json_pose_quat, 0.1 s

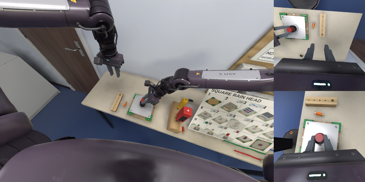R 432 15 108, -2 54 -84, 100 3 0, 25. L 474 190 281, 0 0 -100, 20 98 0, 30. Base. Camera 127 12 635, 58 9 -81, 16 -99 0
{"right": {"position": [0.432, 0.015, 0.108], "rotation": [0.202, -0.668, -0.689, -0.197], "gripper": 0.025}, "left": {"position": [0.474, 0.190, 0.281], "rotation": [0.001, 0.099, 0.995, 0.000], "gripper": 0.030}, "base": [0.000, 0.000, 0.000]}

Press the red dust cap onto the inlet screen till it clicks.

{"right": {"position": [0.431, 0.014, 0.102], "rotation": [0.200, -0.670, -0.689, -0.193], "gripper": 0.000}, "left": {"position": [0.474, 0.191, 0.280], "rotation": [0.000, 0.099, 0.995, 0.000]}}
